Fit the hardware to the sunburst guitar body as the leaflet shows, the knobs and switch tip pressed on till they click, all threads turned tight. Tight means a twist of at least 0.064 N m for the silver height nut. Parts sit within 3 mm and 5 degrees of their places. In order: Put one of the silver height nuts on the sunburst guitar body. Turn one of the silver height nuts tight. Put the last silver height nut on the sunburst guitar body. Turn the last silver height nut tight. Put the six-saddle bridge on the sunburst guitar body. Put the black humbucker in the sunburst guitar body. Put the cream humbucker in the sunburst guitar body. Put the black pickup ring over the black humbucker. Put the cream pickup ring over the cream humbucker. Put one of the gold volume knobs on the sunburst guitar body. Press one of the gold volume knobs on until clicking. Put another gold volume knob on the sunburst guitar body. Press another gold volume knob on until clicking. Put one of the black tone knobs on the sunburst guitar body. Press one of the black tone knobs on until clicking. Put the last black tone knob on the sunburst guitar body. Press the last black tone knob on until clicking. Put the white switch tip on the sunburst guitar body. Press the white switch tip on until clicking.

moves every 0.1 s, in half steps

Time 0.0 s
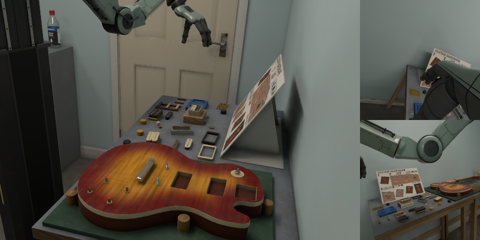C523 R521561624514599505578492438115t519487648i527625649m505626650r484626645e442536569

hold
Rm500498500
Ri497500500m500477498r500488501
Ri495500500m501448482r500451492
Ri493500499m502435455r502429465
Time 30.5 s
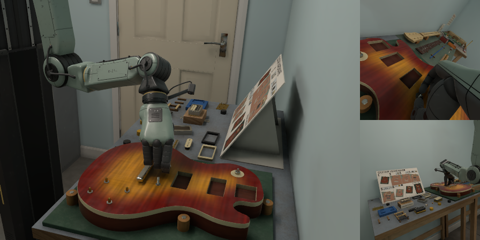C523 R495610429509600500501500400005t523538629i524572631m508554586r486550577e411568501

Rt498497500i502504500
Rt492499500i507501500
Rt487502500i511497500
Rt487504500i511495500
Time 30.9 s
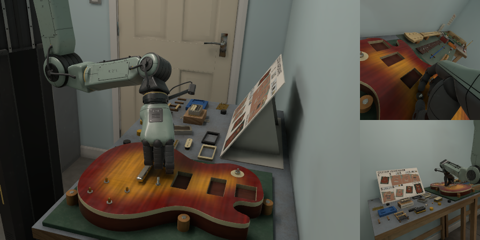C523 R495610429509600500501500400009t516536628i531575630m508554586r486550577e411568501

Rt492505500i506494499
Rt499506500i500493499
Rt504507499i496493498
Rt505507499i495494499
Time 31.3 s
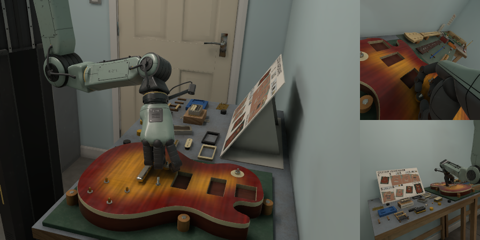C523 R495610429509600500501500400000t510543628i535567629m508554586r486550577e411568501

Rt505504499
Rt506503499i497497499
Rt507503498i497497498
Rt507503498i495498498
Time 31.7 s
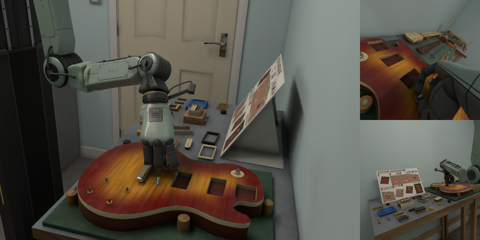C523 R495610429509600500501500400001t512541630i533568631m508554586r486550577e411568501

Rt508503497i495498497
Rt508503497i494497498
Rt508504497i495497498
Rt507504498
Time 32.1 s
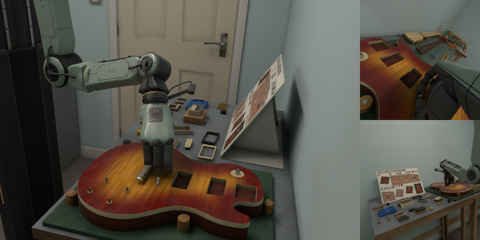C523 R495610429509600500501500400005t520539629i526571631m508554586r486550577e411568501

hold
Rt502498500i499502500
Rt501497499i499505499
Rt500497500i501505500
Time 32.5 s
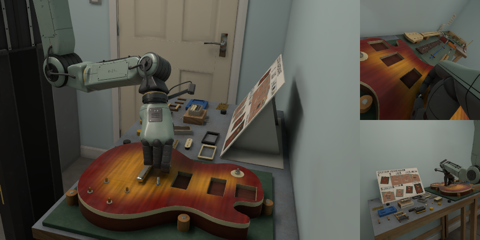C523 R495610429509600500501500400007t523537629i524573630m508554586r486550577e411568501

Rt495498500i505503500
Rt489501500i510498500
Rt487504500i512495500
Rt490505500i508494500
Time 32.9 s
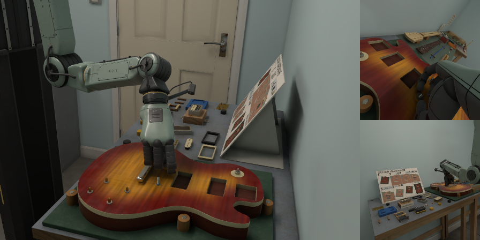C523 R495610429509600500501500400008t513537629i533574630m508554586r486550577e411568501

Rt497506500i503494500
Rt502507499i497493498
Rt505507499i496493498
Rt505504499i496495498
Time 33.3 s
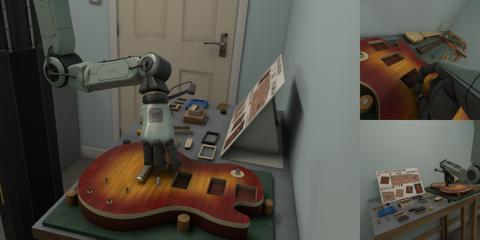C523 R495610429509600500501500400000t510543629i535567630m508554586r486550577e411568501

Rt505503499i496497499
Rt506503498
R500502500t507503498i496498498
Rt508503498i495498498
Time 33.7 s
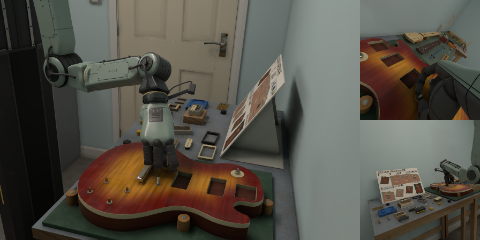C523 R495610429509600500501500400001t513541629i533569631m508554586r486550577e411568501

Rt508503498i494498498
Rt508503497i494497497
Rt507504497
Rt506505497i498496498
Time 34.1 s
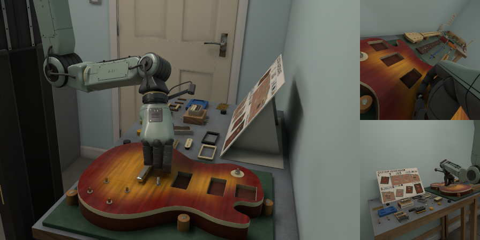C523 R495610429509600500501500400005t521538629i525571630m508554586r486550577e411568501

Rt503499499i499501500
Rt502498499i499504500
Rt500497500i499505500
Rt496498500i503504500
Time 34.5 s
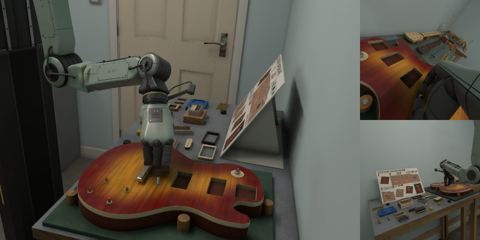C523 R495610429509600500501500400007t524537628i524574630m508554586r486550577e411568501

Rt490500500i508500500
Rt487502500i512496500
Rt488504500i510494500
Rt494505500i505494499
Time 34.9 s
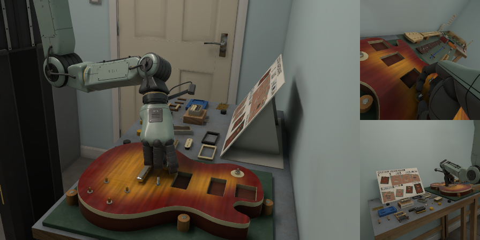C523 R495610429509600500501500400006t511538628i535573630m508554586r486550577e411568501

Rt500506500i499494499
Rt505507499i496493498
Rt506505499
Ri497496499
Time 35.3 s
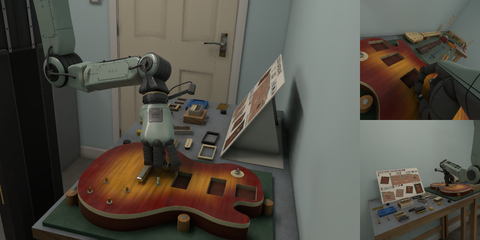C523 R495610429509600500501500400000t510543629i535568630m508554586r486550577e411568501

Rt506503499
Rt506503498i495497498
Rt508503498i495498498
Rt508503498i494498498
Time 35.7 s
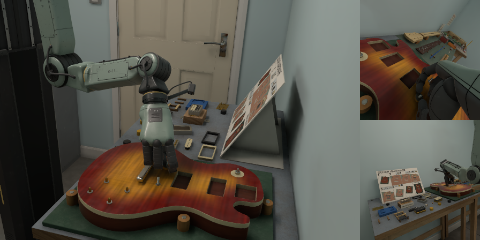C523 R495610429509600500501500400002t514540630i531569631m508554586r486550577e411568501

Rt508504497i494497498
Rt508504497i495497498
hold
Rt504499499i499500499
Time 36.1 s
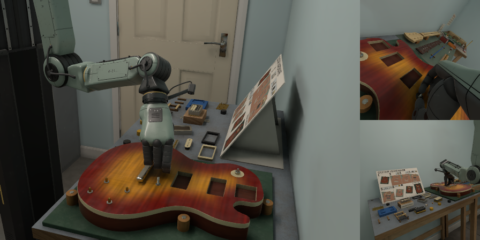C523 R495610429509600500501500400005t521539629i524571631m508554586r486550577e411568501

Rt502498499i499503499
Rt502497500i499505500
Rt499497500i501504500
Rt493499500i506501500
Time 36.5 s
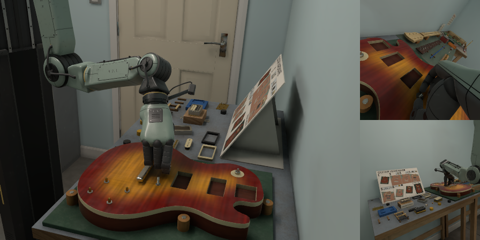C523 R495610429509600500501500400010t523536629i524575630m508554586r486550577e411568501

Rt488501500i511497500
Rt487504500i512495500
Rt491505500i507495500
Rt498506499i501494499
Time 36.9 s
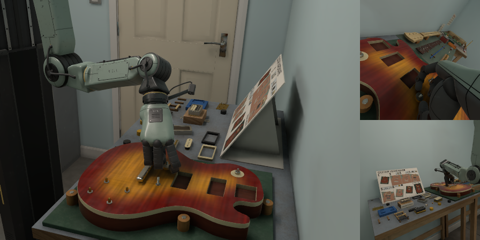C523 R495610429509600500501500400005t510539628i537571630m508554586r486550577e411568501

Rt503507499i497493498
Rt505507499i496493498
Rt505504500i497496499
Rt505503499i496497499
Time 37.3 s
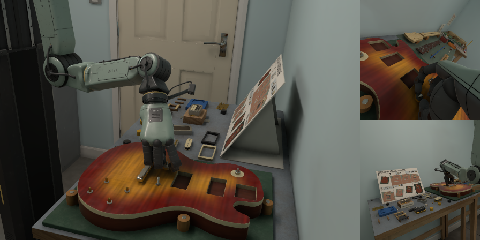C523 R495610429509600500501500400000t511543629i535567630m508554586r486550577e411568501

Rt506502499i495498498
Rt507502498i495498498
Rt508503498i495498498
Rt508503498i495497498
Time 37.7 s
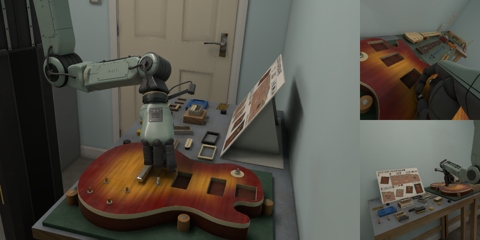C523 R495610429509600500501500400002t514540629i531570631m508554586r486550577e411568501

Rt508504498i495497498
Rt507504498
Rt506505498
Rt503499499i499502500
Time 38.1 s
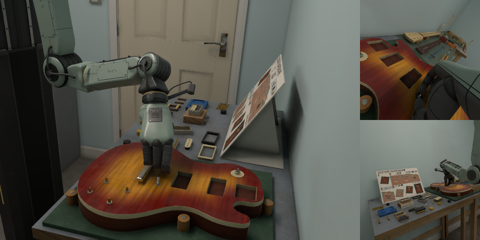C523 R495610429509600500501500400005t522538630i525571631m508554586r486550577e411568501

Rt502498499i499505500
Rt500497499
Rt495498500i503503500
Rt490500500i509499500
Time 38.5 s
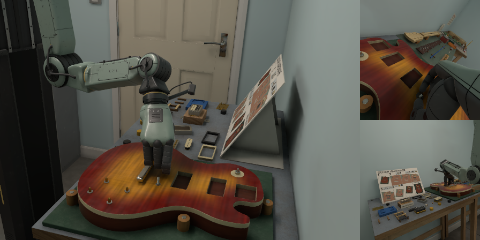C523 R495610429509600500501500400010t522536628i524576631m508554586r486550577e411568501

Rt486503500i512495499
R500500500t489504500i509494499
Rt495505500i504494499
Rt502507499i499494499
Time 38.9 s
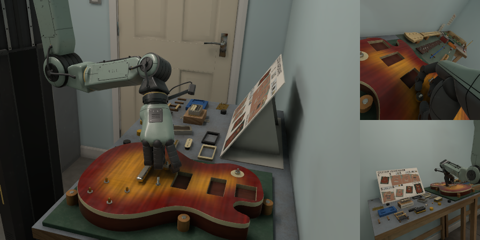C523 R495610429509600500501500400003t509540629i536570630m508554586r486550577e411568501

Rt505507499i496493499
Rt505505499
Rt505504499
Rt506503498i496497498
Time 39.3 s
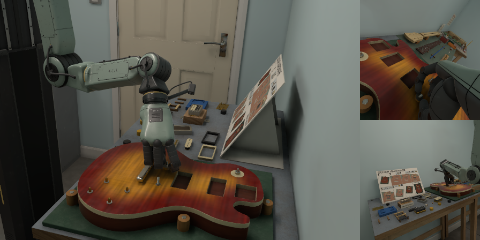C523 R495610429509600500501500400000t511542629i535567631m508554586r486550577e411568501

Rt507503498i495498498
Rt508503498i494498498
Rt508503497i494497497
Rt508504497i495497497
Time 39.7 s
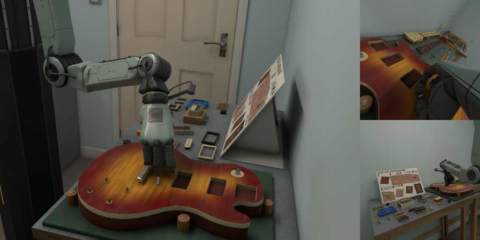C523 R495610429509600500501500400004t517539630i529571631m508554586r486550577e411568501

Rt507504497i496496498
Rt506505498i498496498
Rt503499500i498501500
Rt502498500i499504500
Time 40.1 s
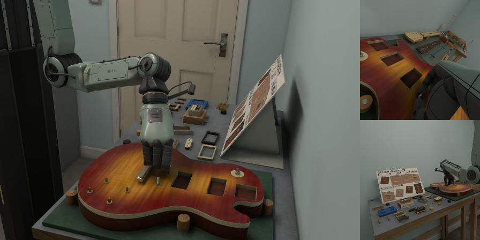C523 R495610429509600500501500400005t522538629i524571631m508554586r486550577e411568501

Rt501497499i499505499
Rt498497500i502504500
Rt492499500i507500500
Rt487502500i511497500
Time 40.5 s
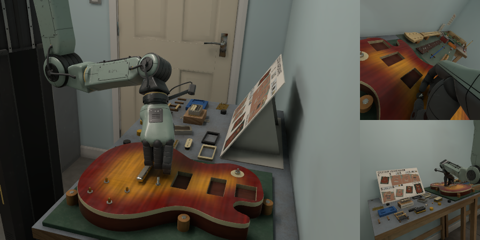C523 R495610429509600500501500400010t521536629i526576630m508554586r486550577e411568501

Rt487504500i511495500
Rt493505500i506494500
Rt500506499i501494499
Rt504507499i496493498
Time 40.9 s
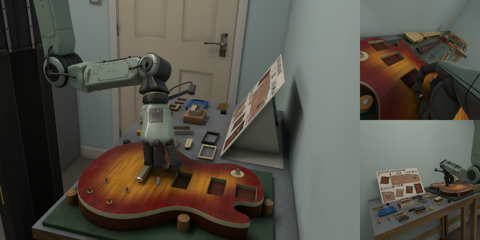C523 R495610429509600500501500400002t509541628i536569630m508554586r486550577e411568501

Rt505507499i496494498
Rt505504500
Rt505503499i497497498
Rt507502498i496497498
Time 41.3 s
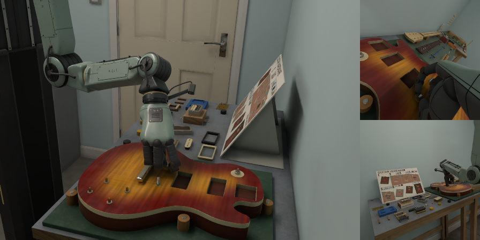C523 R495610429509600500501500400000t511543629i534568630m508554586r486550577e411568501

Rt507502498i495498498
Rt508502498i494498498
Rt508503498i494498498
Rt508504498i495497498
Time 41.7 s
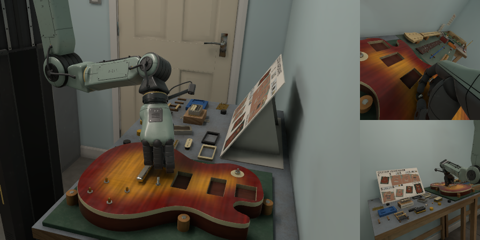C523 R495610429509600500501500400004t517539629i528571631m508554586r486550577e411568501

Rt507504498
hold
Rt502499499i499502499
Rt502497499i499505499
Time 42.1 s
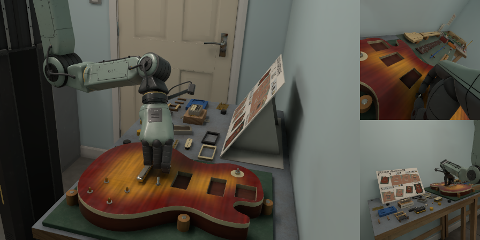C523 R495610429509600500501500400006t523538629i524572630m508554586r486550577e411568501

Rt500497500i500505500
Rt495498500i505503500
Rt489501500i510498500
Rt486504500i512495500
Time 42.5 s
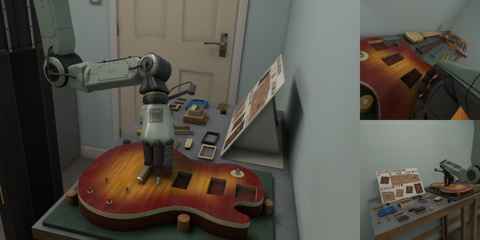C523 R495610429509600500501500400010t519536628i529576630m508554586r486550577e411568501

Rt490505500i508494500
Rt496506500i502494500
Rt502507499i497493499
Rt505507499i496493498
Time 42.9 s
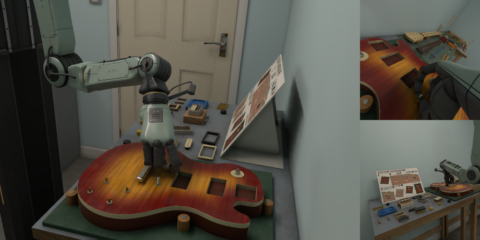C523 R495610429509600500501500400000t510542629i535568630m508554586r486550577e411568501

Rt506504499
Ri497496498
Rt507503498i496497498
Rt507503498i495498498
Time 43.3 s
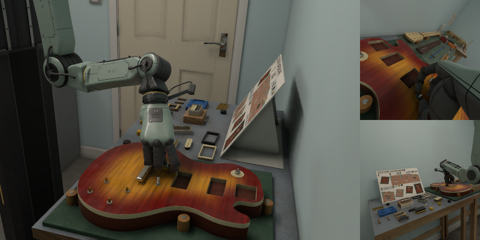C523 R495610429509600500501500400000t511542629i535568631m508554586r486550577e411568501

Rt508503498i494498498
Rt508503497i494497497
Rt508504497i494497497
Rt507505497
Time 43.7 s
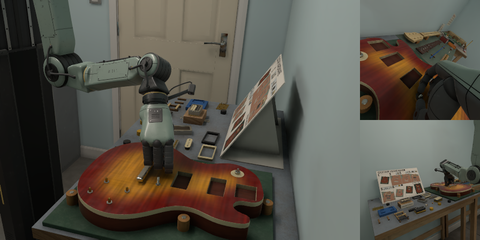C523 R495610429509600500501500400005t519539629i527571631m508554586r486550577e411568501

Ri498496498
Rt502499500i499501500
Rt502497500i500504500
Ri499505500
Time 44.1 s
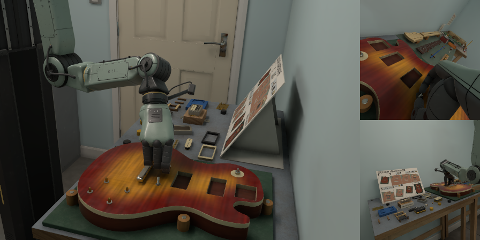C523 R495610429509600500501500400006t523538629i524572630m508554586r486550577e411568501

Rt497497500i503504500
Rt491500500i508500500
Rt486502500i512496500
Rt487504500i510494500
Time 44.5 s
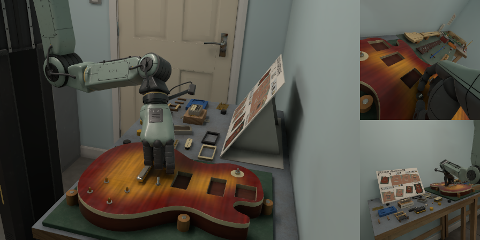C523 R495610429509600500501500400009t518536629i529576631m508554586r486550577e411568501

Rt494505499i505494499
Rt500506499i499493499
Rt505507499i496493498
Rt506505500
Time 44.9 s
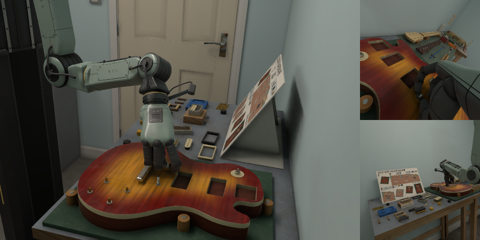C523 R495610429509600500501500400000t510542628i536568630m508554586r486550577e411568501

Ri497497499
Rt505503499i496497498
Rt506502498i495498498
Rt507502498i495498498
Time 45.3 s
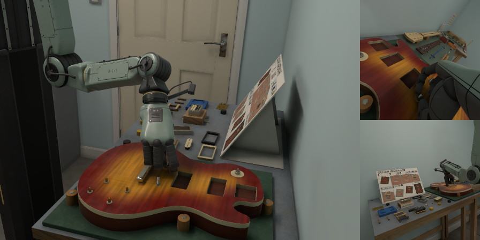C523 R495610429509600500501500400001t513541629i532569631m508554586r486550577e411568501

Rt508503498i495498498
Rt508503498i495497498
Rt508504498i495497498
Rt507504498
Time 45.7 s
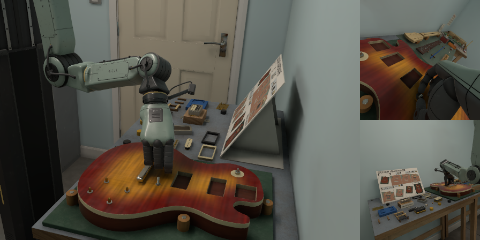C523 R495610429509600500501500400004t518540629i527571631m508554586r486550577e411568501

Rt505504498
Rt503501499i500498498
Rt503498499i500503499
Rt502496499i499505499
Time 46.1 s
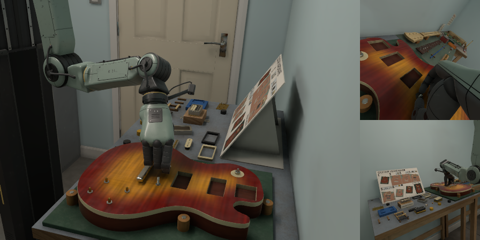C523 R495610429509600500501500400005t522539628i524572630m508554586r486550577e411568501

Rt501497500
Ri500503500
Rt499499501
Ri501500500
Rt500499500i499500500
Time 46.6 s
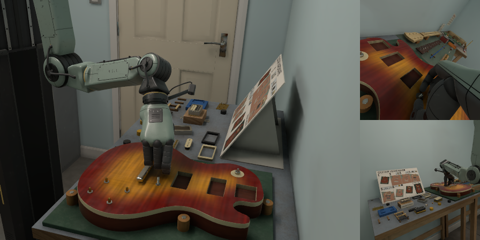C523 R495610429509600500501500400011t523536629i524577630m508554586r486550577e411568501

Rt499499500i499501500m500499503r500499501
Rr500499503
Rm500500502
R500502500501502506500m500500501
R503506500501502516500
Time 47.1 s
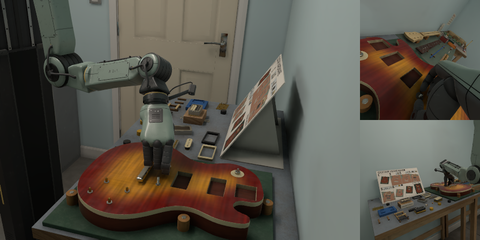C523 R495610429507600500500500400012t522535629i523578630m508553589r486549580e412568501

R503506500500500514500t500504500i500496500
R502504501500500507500t500505500
R500500500i500496500
Rt500498500i500496500
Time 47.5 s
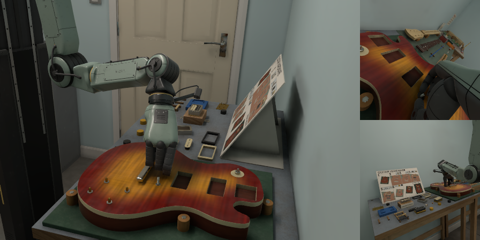C523 R495611429500600500500500400007t522538629i524574630m508553589r486549580e415567499

Ri500495501
Rt500498500i500499500
Rt501505497i501496497m500500499r500500498
Rt502512495i502492494m500500496r500500496
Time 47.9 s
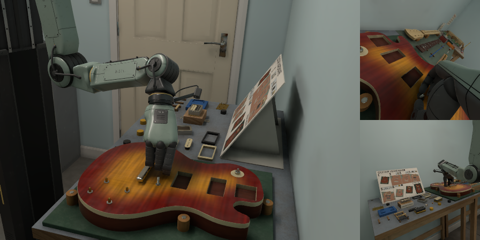C523 R495611429500600500500500400007t522536629i524572630m508553589r486549580e415567499

Rt502515494i502488494
Rt501512495i502488494m500500496r500500496
R500500500500508500500t501513495i502487494m500500496r500500497
R499502502500518500500t502514495i503486493m500500496r500500497
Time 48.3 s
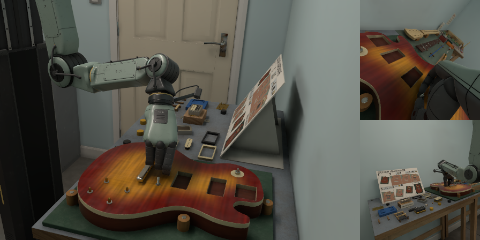C523 R495611429501600500499500400005t522538628i524572630m508553585r486549575e416567499

R499502502500526500500t502514494m500500496r500501497
R499502502502530501500m500500496r500501497
R499502502502532501500
R499502502500532500500m500500497r500501497
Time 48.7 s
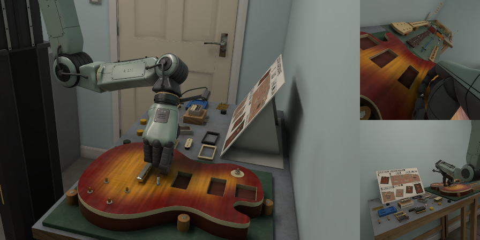C523 R495611429501600500476500403005t521539628i525572631m508553579r486550571e421566497

R499502502500526500500
R499502502502520501500t504514494m500501497r500501497
R499502502502512501500
hold
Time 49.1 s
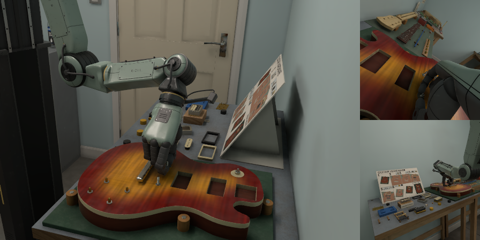C523 R495611430501600500462501408004t520539628i526571630m508554576r486551568e425565496

hold
Rt503509497i500491496
Rt501502499i500498499
Rt500499500i500501500
hold
Rt500499500i500501500
Rt500499500i500501500
Rt500496500i500504500
